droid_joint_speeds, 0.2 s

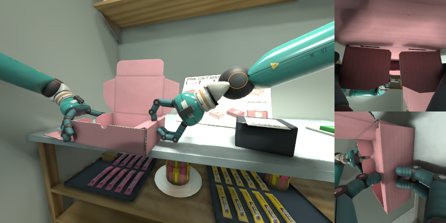R joints 118 48 -98 105 -85 8 -9, 494 136 854, 11 85 -51, 0 -51 -86, 23, tips 0 -23 130, 12 17 130, -12 16 129. L joints 92 96 -88 83 -17 70 -18, 491 346 836, 1 -81 -59, 100 1 0, 126, tips 0 97 130, 12 -93 134, -12 -94 134. Torso joints 364. Base. Head 14 8. Camera 182 22 946, 96 24 -14, 24 -97 0

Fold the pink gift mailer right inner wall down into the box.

[-0.02, -0.04, -0.04, -0.03, -0.06, -0.05, 0.04, 0.94, 0.000, 0.000, 0.000, 0.000, 0.000, 0.000, 0.000, 0.000, 0.000, 0.00, 0.00, 0.00, 0.00, 0.00, 0.00, 0.00, 0.00, 0.000, 0.000, 0.000, 0.000, 0.000, 0.000, 0.000, -0.006, -0.001, 0.000, 0.000, 0.000, 0.00, 0.00, 0.00]
